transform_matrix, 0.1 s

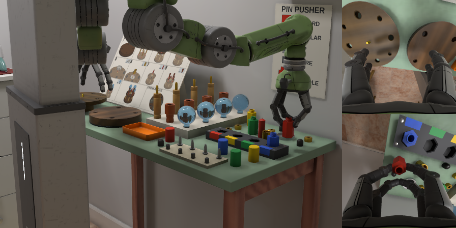R 542 -151 81, 0 0 -100, -48 87 0, 21, tips 18 -18 145, 18 19 145, -18 5 140, -18 -5 140. L 195 494 110, 0 0 -100, 34 -94 0, 126, tips 18 74 147, 18 -74 147, -18 -74 147, -18 74 147. Base. Camera -422 -1125 448, 49 84 -25, 86 -50 0
right matrix: -0.875 -0.485 0.003 0.542 -0.485 0.875 -0.002 -0.151 -0.002 -0.004 -1.000 0.081; gripper: 0.021; thumb: 0.018 -0.018 0.145; index: 0.018 0.019 0.145; middle: -0.018 0.005 0.140; ring: -0.018 -0.005 0.140
left matrix: 0.940 0.342 -0.001 0.195 0.342 -0.940 0.002 0.494 0.000 -0.002 -1.000 0.110; gripper: 0.126; thumb: 0.018 0.074 0.147; index: 0.018 -0.074 0.147; middle: -0.018 -0.074 0.147; ring: -0.018 0.074 0.147
base: 0.000 0.000 0.000

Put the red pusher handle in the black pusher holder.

right matrix: -0.894 -0.449 0.002 0.544 -0.449 0.894 -0.002 -0.121 -0.001 -0.002 -1.000 0.108; gripper: 0.006; thumb: 0.018 0.016 0.126; index: 0.018 -0.028 0.115; middle: -0.018 -0.026 0.118; ring: -0.018 0.026 0.118
left matrix: 0.940 0.342 0.000 0.195 0.342 -0.940 0.002 0.494 0.000 -0.002 -1.000 0.110
